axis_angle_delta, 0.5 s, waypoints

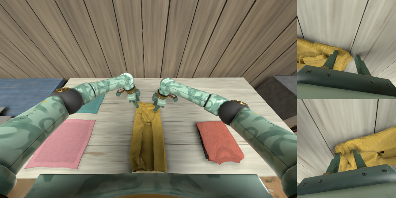R 510 -46 815, -1 26 -97, -100 0 1, 41. L 553 78 801, -6 -24 -97, 100 0 -6, 54. Base. Head 0 52. Camera 137 0 1380, 61 0 -79, 0 -100 0

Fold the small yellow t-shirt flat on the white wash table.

right position: 0.0 0.0 -0.9; rotation: -0.11 -0.99 -0.04 0.1
left position: 0.0 0.0 -0.9; rotation: -0.10 -0.95 0.28 0.1
base: 0.0 0.0 0.0
